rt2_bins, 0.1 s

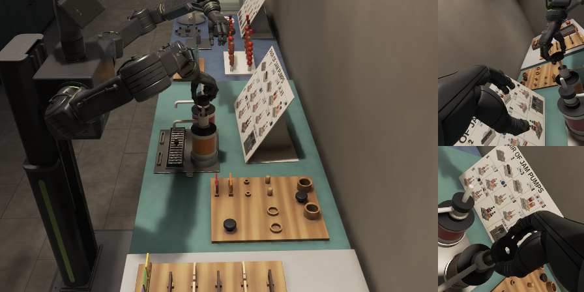R 432 26 254, -1 -1 -100, 86 51 -1, 37, tips 13 12 105, 20 62 105, 5 61 105, -8 36 47, -18 35 43. L 477 297 335, 0 -39 -92, -51 79 -34, 54, tips 13 -6 105, 20 -73 105, 6 -73 105, -8 -34 55, -18 -33 50. Base. Camera 475 -1217 957, 0 81 -58, 100 -1 -1

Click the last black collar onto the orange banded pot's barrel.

0 128 128 126 128 128 128 187 128 128 128 128 128 128 128 128 128 128 128 128 128 128 128 128 128 128 128 128 128 83 128 128 128 128 128 128 128 128 128 128 128 128 128 128 128 128 128 128
